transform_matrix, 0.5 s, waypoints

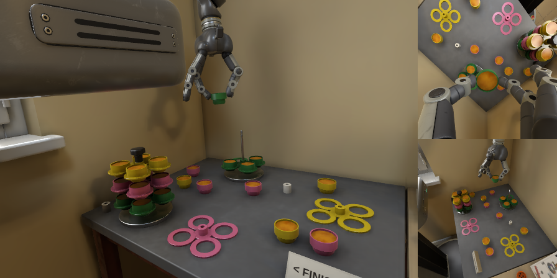R 549 158 302, -13 -13 -98, -70 71 0, 42, tips 0 -34 176, 30 94 176, 0 31 178, -30 95 176. Camera -59 -277 324, 76 61 -22, 61 -79 -8
matrix: -0.701 -0.702 -0.129 0.549 -0.690 0.712 -0.128 0.158 0.182 -0.001 -0.983 0.302; gripper: 0.042; thumb: 0.000 -0.034 0.176; index: 0.030 0.094 0.176; middle: 0.000 0.031 0.178; ring: -0.030 0.095 0.176

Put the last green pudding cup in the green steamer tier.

matrix: -0.672 -0.731 -0.115 0.656 -0.720 0.682 -0.130 0.183 0.173 -0.005 -0.985 0.281; gripper: 0.027; thumb: 0.000 -0.025 0.173; index: 0.030 0.094 0.177; middle: 0.000 0.016 0.175
